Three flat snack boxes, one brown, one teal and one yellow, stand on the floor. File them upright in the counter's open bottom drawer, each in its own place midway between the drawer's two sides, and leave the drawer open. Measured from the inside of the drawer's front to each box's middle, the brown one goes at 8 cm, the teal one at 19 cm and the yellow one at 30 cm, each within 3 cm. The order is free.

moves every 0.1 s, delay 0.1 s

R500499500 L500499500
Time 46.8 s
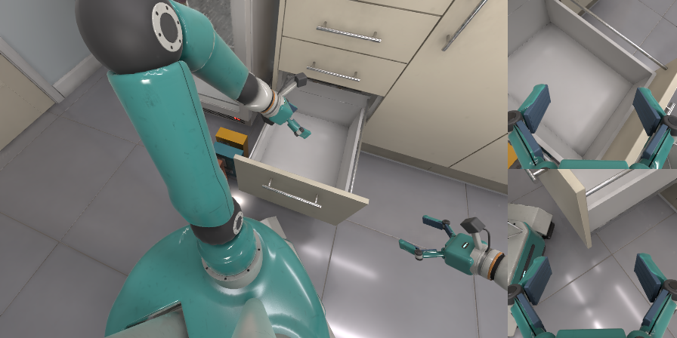C561 R607642277456567560581501558096e588561203 L536620354572568513525492404096e469527305

L494503504500501500500
L486510512500502501496
L477518520501504502500
L469524525501507503500
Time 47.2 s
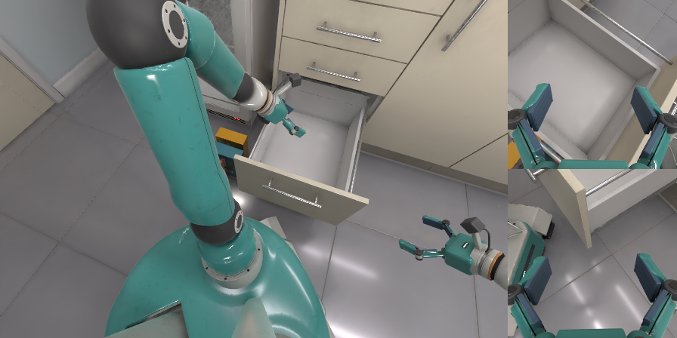C561 R607642277456567560581501558096e588561204 L532624358572568512523492403092e470528308

L465527528501508504500
L465529529502509505495
L465530529502510505500
L465530529502511505497
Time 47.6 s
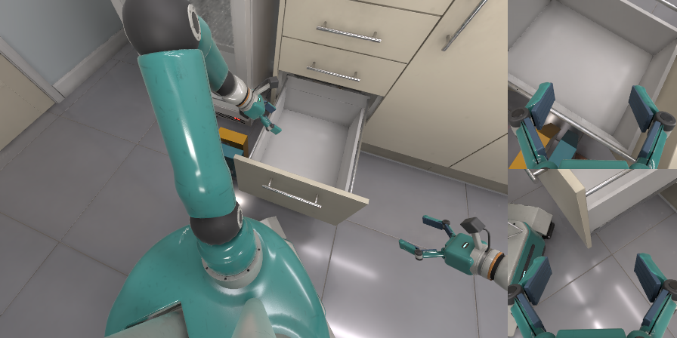C561 R607642277456567560581501558096e588561203 L517636370569572504510496401087e470536323

L466531528502512506500
L467532527502512506500
L467534527502511506500
L467534527502511506495
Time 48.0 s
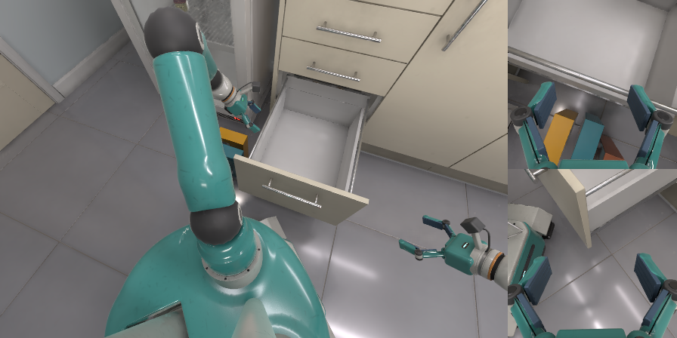C561 R607642277456567560581500558096e588561203 L502651383563578494492498400084e466549338

L468535526502512506500
L469536525503511506497
L470537525503510506500
L471537525502509505500
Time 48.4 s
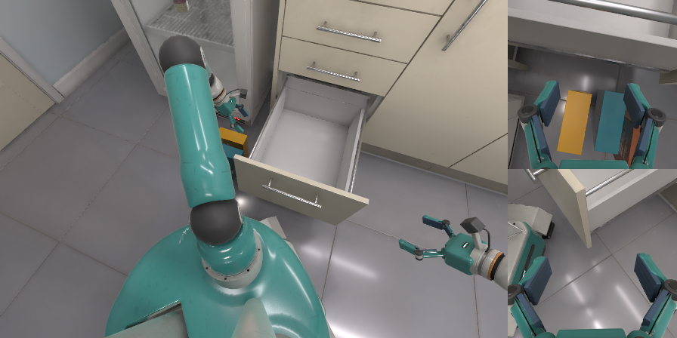C561 R607642277456567560581500558096e588561203 L487667394554583486475500403077e463567350

L472539524502508504500
L474540523502507504500
L480537517501505503500
L490531509501502501497
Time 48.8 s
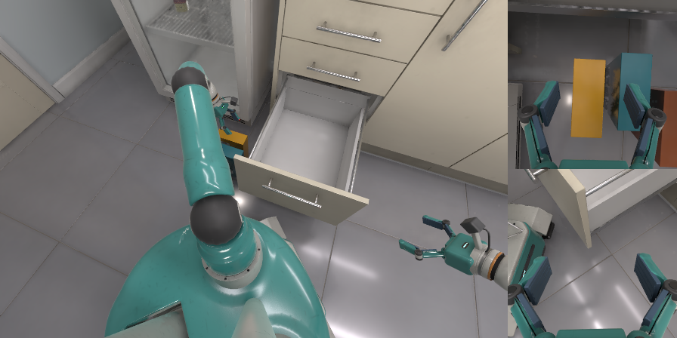C561 R607642277456567560581500558096e588561203 L475685404547586481463500407077e460590358

L497519504
L499507502
hold
hold
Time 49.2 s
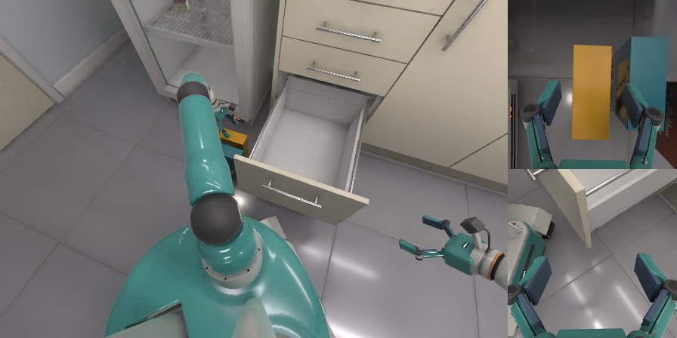C561 R607642277456567560581501558096e588561203 L474692406546587481462500407074e459601359

hold
hold
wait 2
L500498500
hold
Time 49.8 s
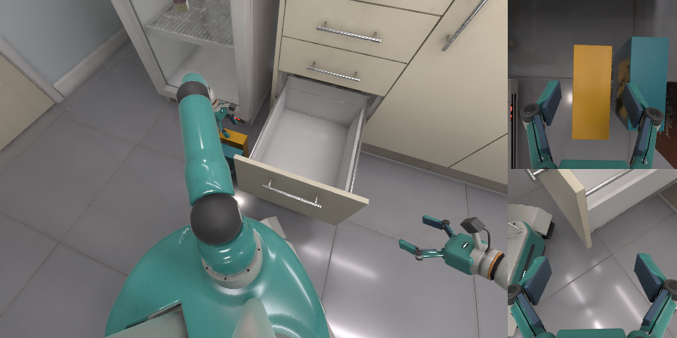C561 R607642277456567560581501558096e588561203 L474692406546587481462500407074e459601359

L500498500
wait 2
L500501500
L500510500500499500500
L499519500
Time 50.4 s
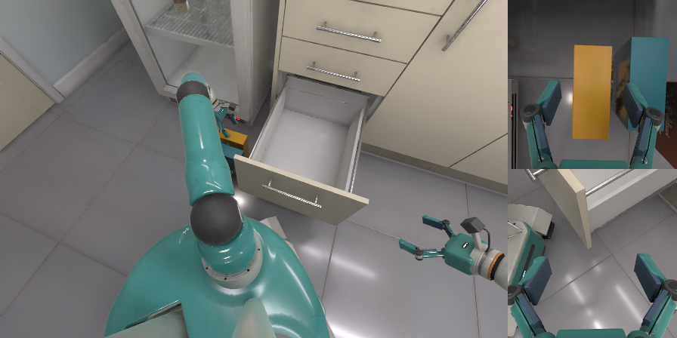C561 R607642277456567560581501558096e588561203 L474692406546587481462500407074e459601359

L499522500
L500521500
L500520500
L499520500
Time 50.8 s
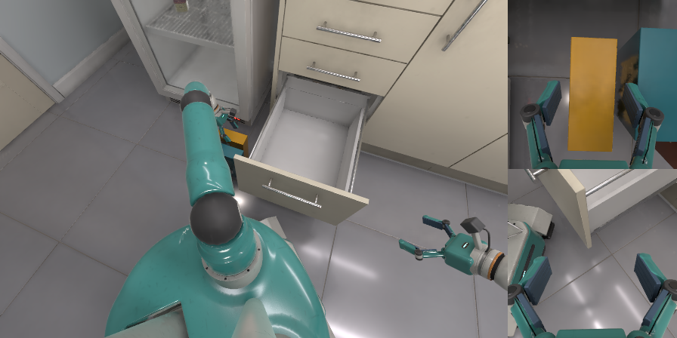C561 R607642277456567560581501558096e588561203 L474701406546587482463500407074e459610359

L499519500
L500516500
L500509500
hold
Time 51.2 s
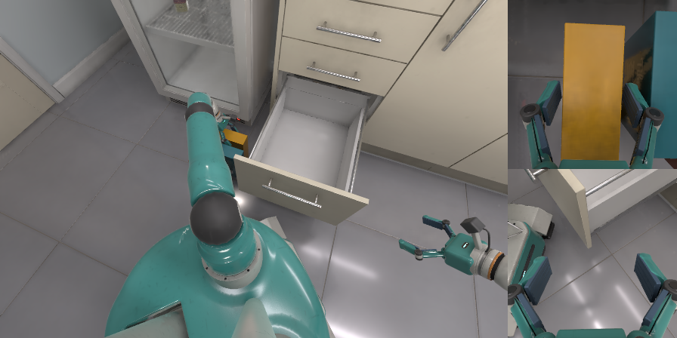C561 R607642277456567560581501558096e588561203 L473710406546587482463500407074e460620358

hold
L500498500500500500483
hold
hold
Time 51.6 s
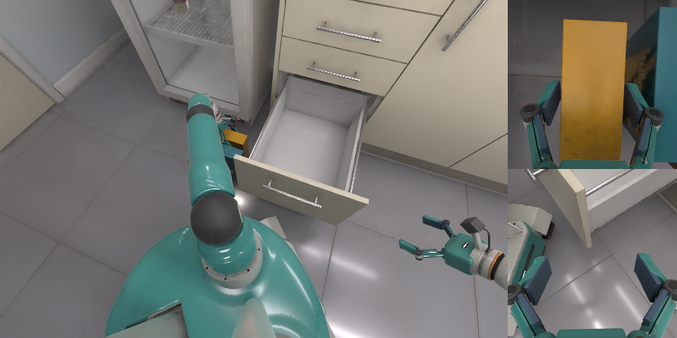C561 R607642277456567560581501558096e588561203 L473711406546587482463500407074e460621358

hold
hold
hold
hold
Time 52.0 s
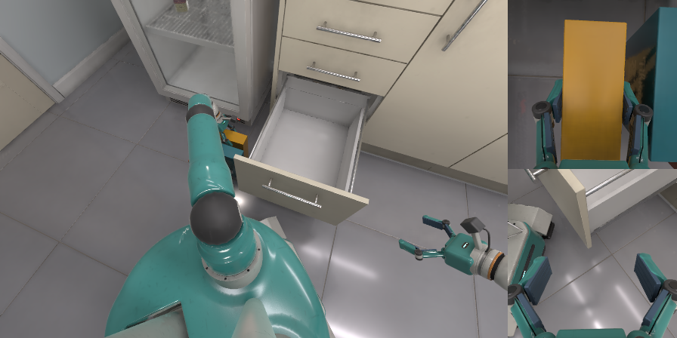C561 R607642277456567560581501558096e588561203 L473711406546587482463500407058e460621358

hold
L500490500
L501480500
L502465501
L503456500
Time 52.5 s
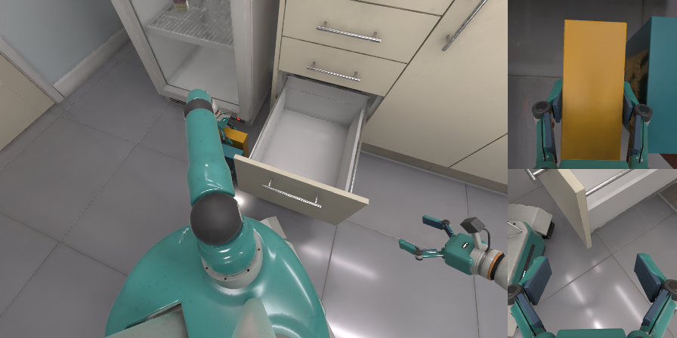C561 R607642277456567560581501558096e588561203 L474705406546587482463500407058e459616359

L505448501
L508446500
L510445500
L511445500
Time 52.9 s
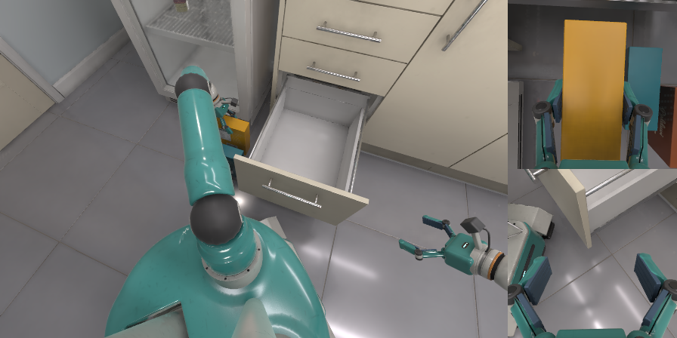C561 R607642277456567560581501558096e588561203 L477683406546587482463500407058e460595359

L510446500
L510445499
L511445500
L511445500
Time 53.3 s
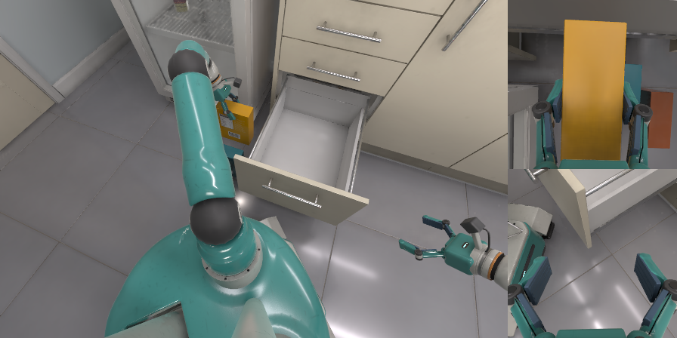C562 R607642277456567560581501558096e588561203 L481660406546587482463500407058e463577355

L511446500
L511446500
L511446500
L511446500
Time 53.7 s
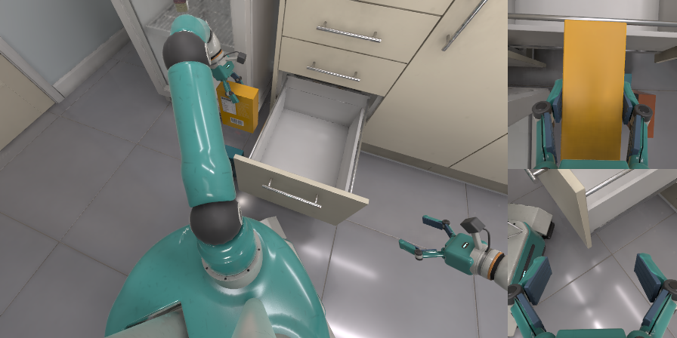C562 R607642277456567560581501558096e588561203 L486636406546587482463500407058e466564349

L510446500
L510448500
L508456500
L507467500
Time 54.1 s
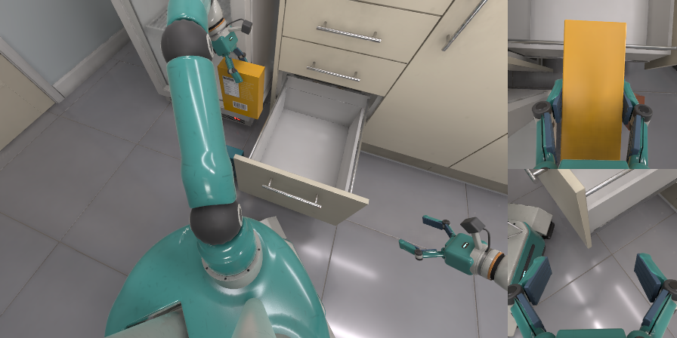C561 R607642277456567560581501558096e588561203 L491614406546587482463500407058e469557345

L504482500
L501493500
hold
hold
L513499498
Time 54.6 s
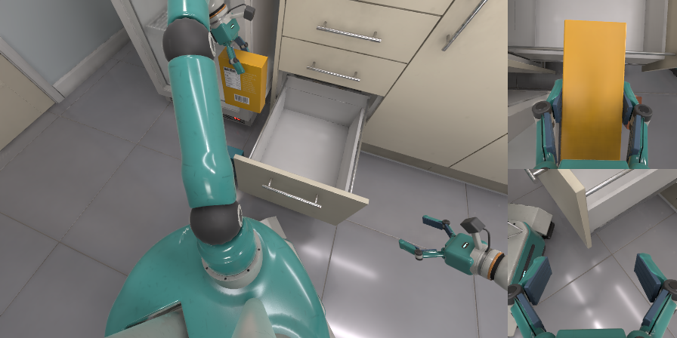C562 R607642277456567560581501558096e588561203 L492607406546587482463500407058e470556345

L528499496
L540498494
L546498493
L549497492
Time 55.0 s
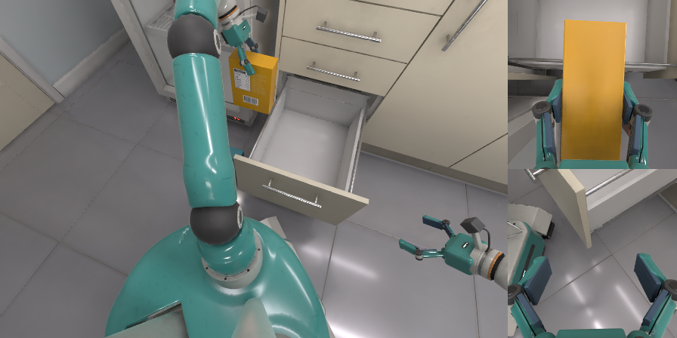C562 R607642277456567560581501558096e588561203 L503608404546587481463500407058e474554343

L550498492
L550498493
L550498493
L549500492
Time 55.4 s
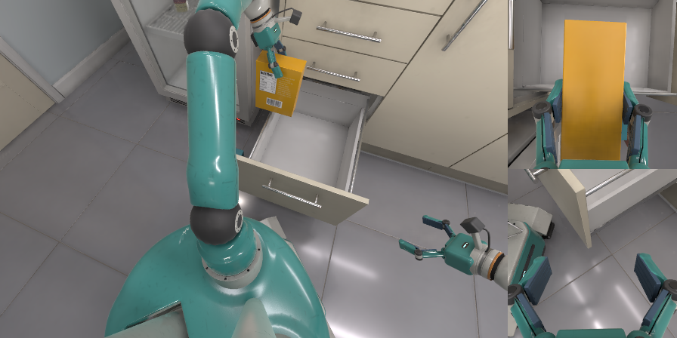C561 R607642277456567560581501558096e588561203 L526608401546587481463500407058e482552342

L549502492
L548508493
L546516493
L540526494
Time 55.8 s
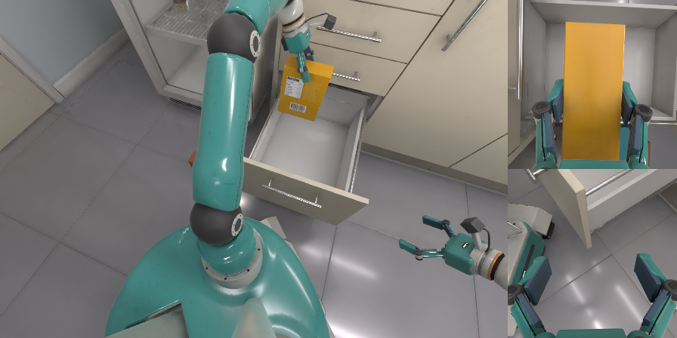C561 R607642277456567560581501558096e588561203 L548610397546587482463500407059e492554342

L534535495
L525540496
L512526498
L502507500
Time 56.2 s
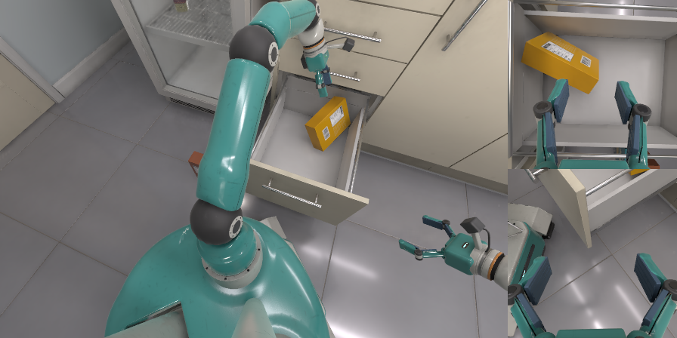C561 R607642277456567560581501558096e587561203 L563625395546587481463500407057e500560345

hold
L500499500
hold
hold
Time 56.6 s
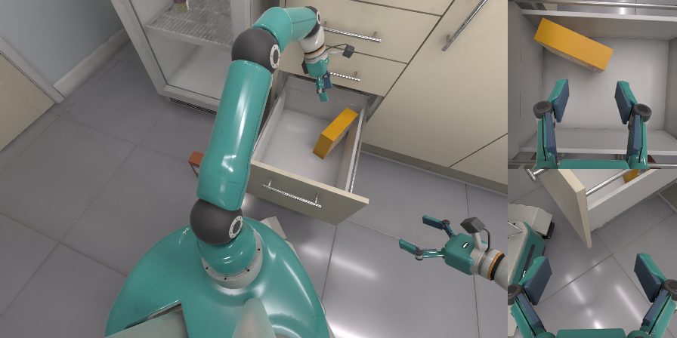C561 R607642277456567560581501558096e588561203 L564627395546587482463500407057e501561345

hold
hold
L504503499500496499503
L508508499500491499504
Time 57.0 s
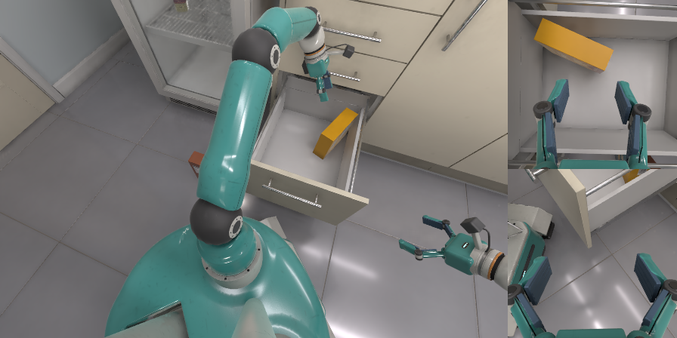C561 R607642277456567560581501558096e588561203 L564627395547587482464500407057e501561345

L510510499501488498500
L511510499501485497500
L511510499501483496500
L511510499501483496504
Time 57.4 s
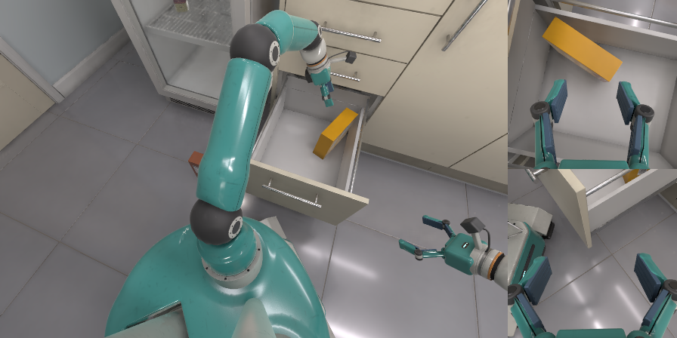C561 R607642277456567560581501558096e588561203 L569632394552585492483502401061e500558344

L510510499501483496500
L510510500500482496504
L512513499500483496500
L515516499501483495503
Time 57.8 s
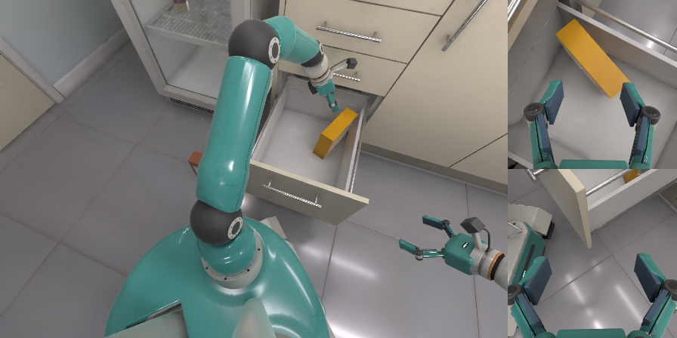C561 R607642277456567560581501558096e588561203 L574638394557582508510502401069e500555342

L516518499501483495500
L515519499501483495500
L514517499501483495500
L511515499501483496505
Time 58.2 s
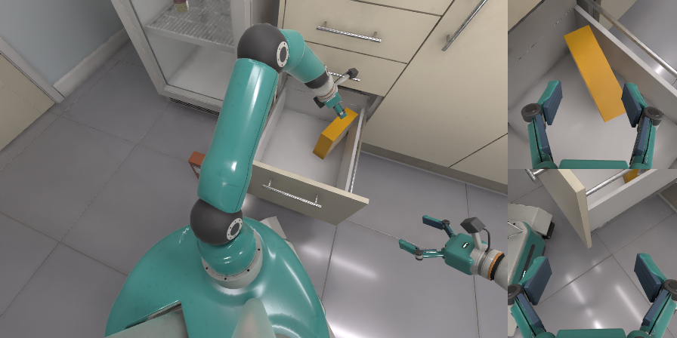C561 R607642277456567560581501558096e588561203 L581647394559577524536501407072e504557341

L510513499501483498500
L510513499501483499503
L511513500500483499500
L510514499500483500500
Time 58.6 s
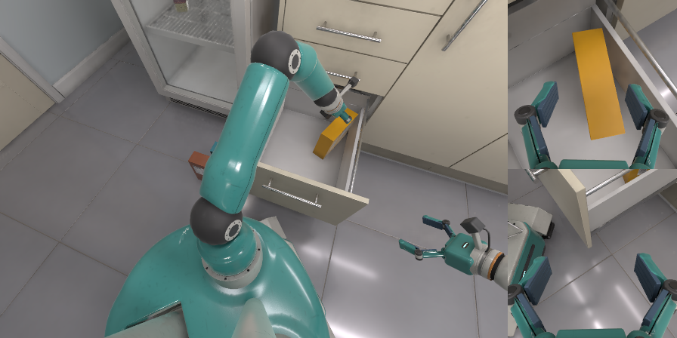C561 R607642277456567560581501558096e588561203 L585654393553575539559500419080e510560341

L509513499500486500500
L508511499499490500500
L505506499
L502501499500499500503
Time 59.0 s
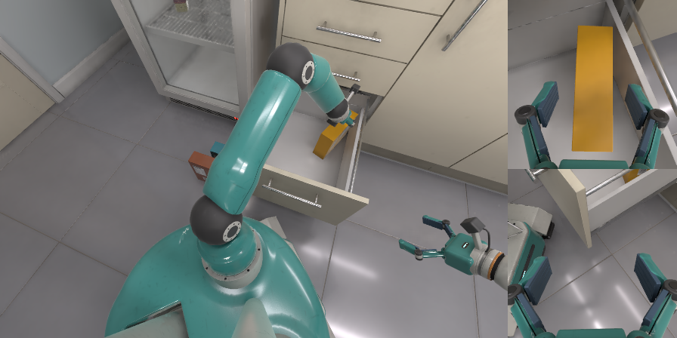C562 R607642277456567560581501558096e587561203 L589660393545576548573500432080e517565340

L500498500501500500503
L500498500500500500503
L500498500500500500500
hold
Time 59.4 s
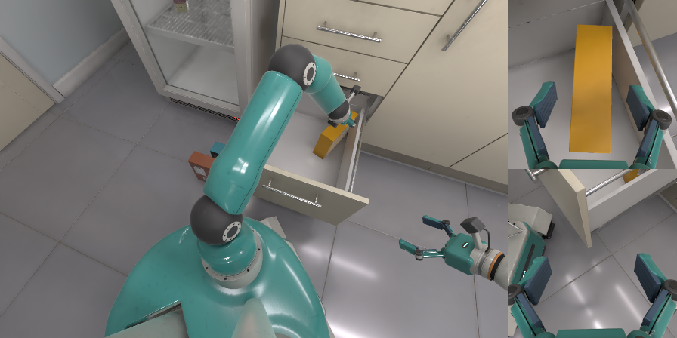C561 R607642277456567560581501558096e588561203 L589660393545576548573500432083e518565340

hold
L504509504
L508519508
L509523509
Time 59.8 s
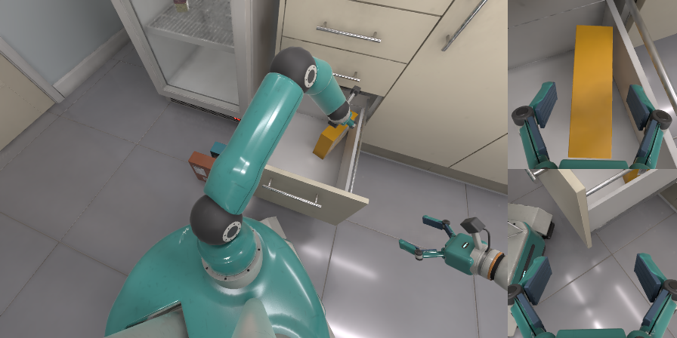C561 R607642277456567560581501558096e588561203 L591663394545575548573500432083e519567341

L509520508
L508520508
L507519508
L506517507
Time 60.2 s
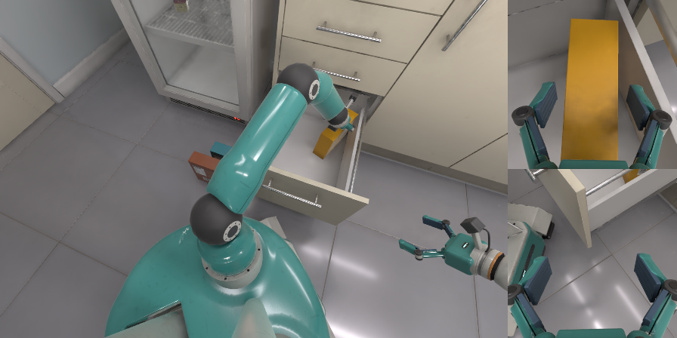C561 R607642277456567560581501558096e587561203 L594673398545576548573500432083e524577343

L506514506
L504508504
hold
hold
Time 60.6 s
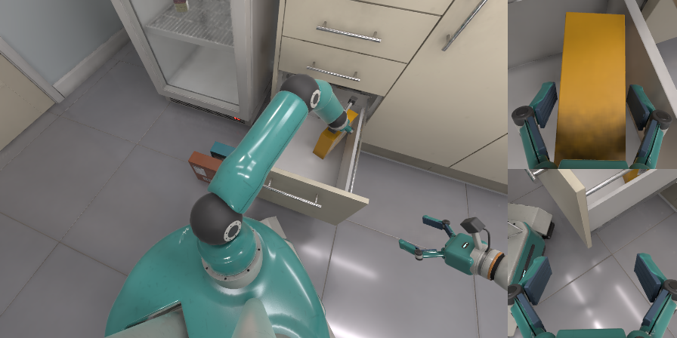C562 R607642277456567560581501558096e587561203 L596679400545575548573500432083e526585344

L500497500500500500473
L500498500
hold
hold
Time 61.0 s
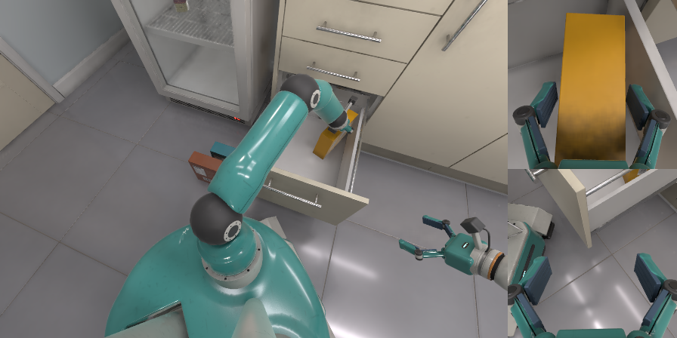C561 R607642277456567560581501558096e588561203 L596678400545575548573500432078e526585344

hold
hold
hold
hold
L496490499
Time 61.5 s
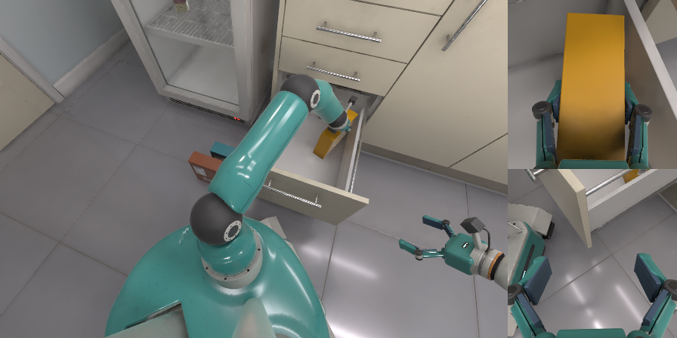C561 R607642277456567560581501558096e588561203 L596678400545575548573500432058e526585344

L492482498500501500500
L488481497499504501500
L484488496498509502500
L482493495498514502500
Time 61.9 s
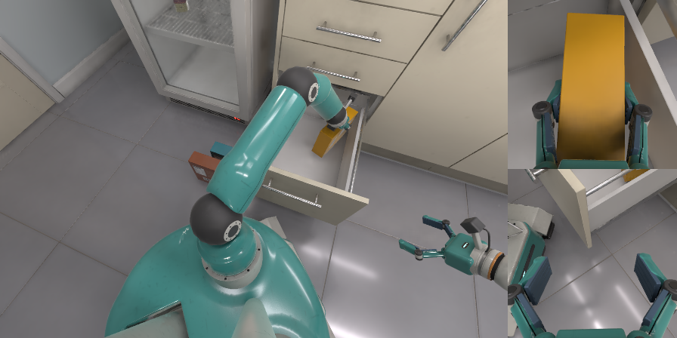C561 R607642277456567560581501558096e588561203 L593674399545576546571500430058e523579344

L482497495498516502500
L484499495498517501500
L486498495499517500500
L486497496500517499500
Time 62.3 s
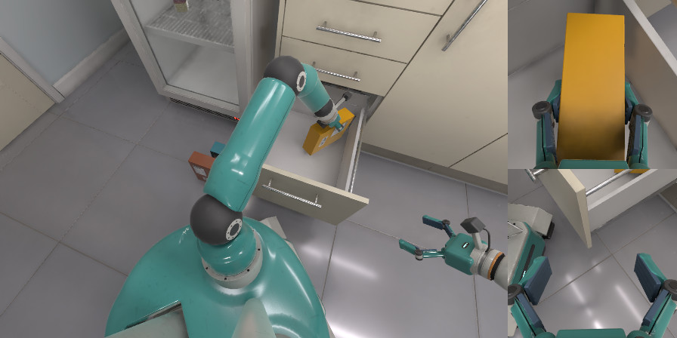C562 R607642277456567560581501558096e588561203 L586672397553579533553500415058e515575347

L485498495501518498500
L484499495501518498500
L484498495500518498500
L481498494500518499500
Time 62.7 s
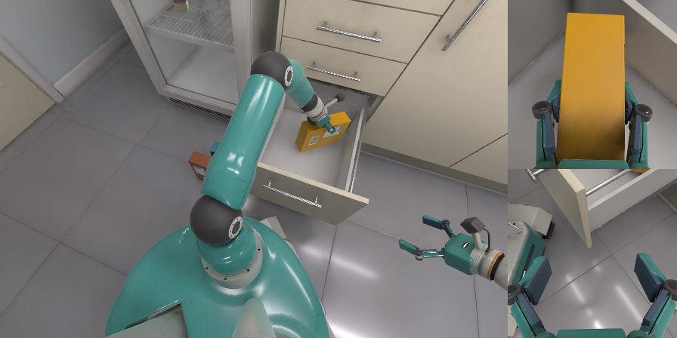C562 R607642277456567560581501558096e588561203 L580672395561577518528500404058e509575350

L477498493501519499500
L476498494501519499500
L478499494500518499500
L481500494500518499500
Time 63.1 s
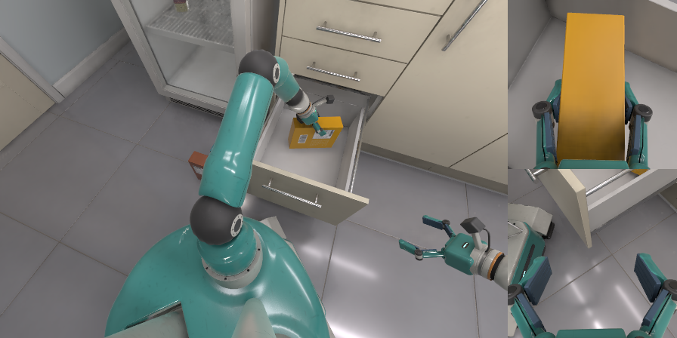C562 R607642277456567560581501558096e588561203 L570672393565576500500500400058e502576353

L484499495500518499500
L485499496500518500500
L485499496500519500500
L485499495500519500500
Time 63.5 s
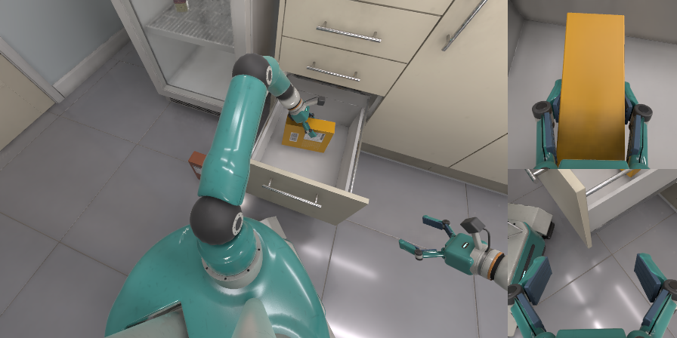C561 R607642277456567560581501558096e588561203 L563673390564575482472501404058e499580355

L486499495500518500500
L485499496500518500500
L483500496500518500500
L485503496500514500500
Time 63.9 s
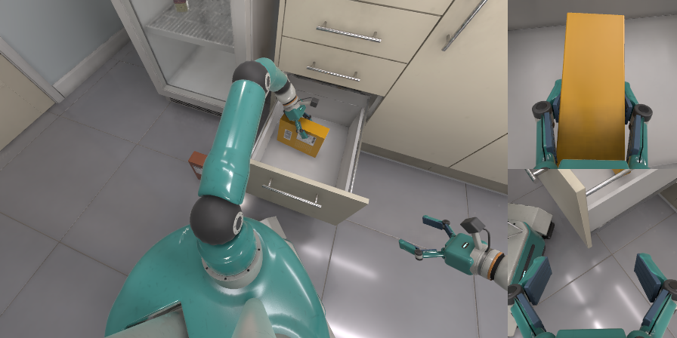C562 R607642277456567560581501558096e588561203 L556673388556575465446500416058e498586357

L489508496500509500500
L493510498500505500500
L497510499500502501524
L499505500
